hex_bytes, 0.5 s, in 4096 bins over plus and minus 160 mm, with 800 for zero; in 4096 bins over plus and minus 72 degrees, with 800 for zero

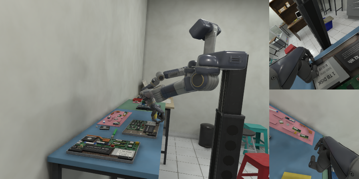R 108 252 1566, 0 100 -1, -93 0 37, 12, tips 18 28 106, 17 66 108, 6 43 74, -10 41 66, -21 39 60. L 197 382 1310, -2 99 -15, -96 3 29, 6, tips 18 -32 107, 18 -60 108, 6 -45 64, -10 -42 57, -22 -42 52. Base. Camera 404, 1 11 99, 100 -7 0

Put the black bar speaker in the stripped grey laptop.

800800800800800800DF58008008008008008008008008008008008008008008008087F383883081179CFFF800800800800800800800800800800800800800800800800800800
